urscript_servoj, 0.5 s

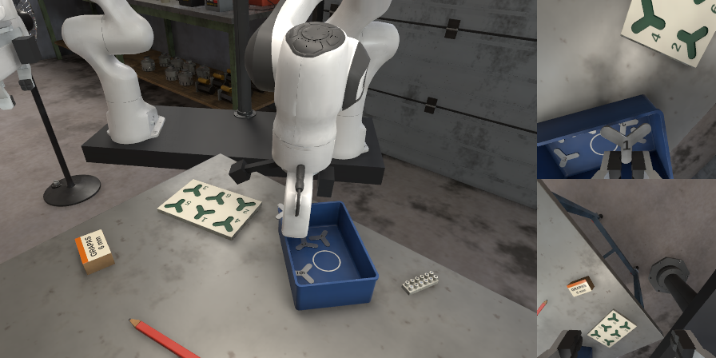R joints 13 -3 0 118 3 63 81, 588 -235 1102, 2 5 -100, -93 -35 -4, 80. L joints -21 22 33 113 -10 55 -71, 637 245 943, -11 -4 -99, -99 -1 11, 9. Camera 1097 258 1316, -82 -11 -57, -13 99 0
servoj([0.2227, -0.0543, -0.0041, 2.0613, 0.0490, 1.1037, 1.4056]) # right
rq_move(0) # right
servoj([-0.3606, 0.3763, 0.5814, 1.9647, -0.1762, 0.9635, -1.2476]) # left
rq_move(227) # left

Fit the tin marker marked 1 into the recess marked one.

servoj([-0.3469, 0.3980, 0.7016, 1.9807, -0.2609, 0.9273, -1.7216]) # left
rq_move(236) # left
